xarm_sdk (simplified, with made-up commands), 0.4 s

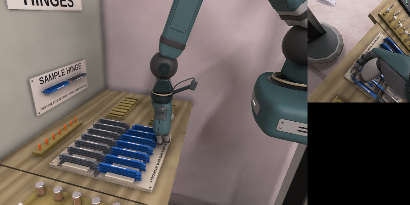R 387 97 46, 8 -60 -80, -11 79 -60, 17, tips 15 31 124, 24 63 125, 6 63 125. Base. Camera 215 647 414, 34 -85 -41, -92 -39 4
arm.set_servo_cartesian([386.5, 96.6, 46.2, -143.0, -0.1, -172.5])
arm.set_gripper_position(150)
arm.move_thumb(15.2, 30.8, 124.4)
arm.move_index(23.5, 62.9, 125.2)
arm.move_middle(6.2, 62.5, 125.2)
base.move(0.0, 0.0, 0.0)

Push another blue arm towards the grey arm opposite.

arm.set_servo_cartesian([396.7, 98.9, 46.4, -143.0, 0.0, -172.5])
arm.set_gripper_position(154)
arm.move_thumb(15.1, 30.4, 123.9)
arm.move_middle(6.3, 62.7, 125.8)
base.move(-0.2, 0.0, 0.0)
